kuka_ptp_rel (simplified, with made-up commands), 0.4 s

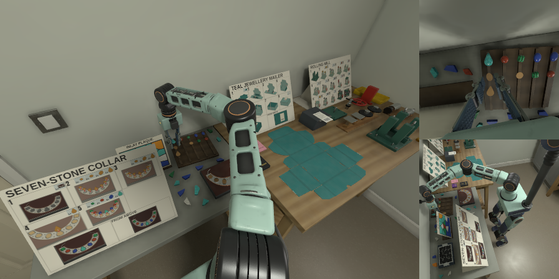R joints 38 82 78 67 -78 82 21, 658 -66 913, 0 0 -100, 10 -99 0, 27. Torso joints 415. Base. Head -29 43. Camera -7 95 1556, 64 -35 -68, -48 -88 0

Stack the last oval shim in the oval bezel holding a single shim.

PTP_REL {A1 -0.01, A2 0.50, A3 -0.56, A4 -0.01, A5 -0.18, A6 -0.66, A7 0.43}
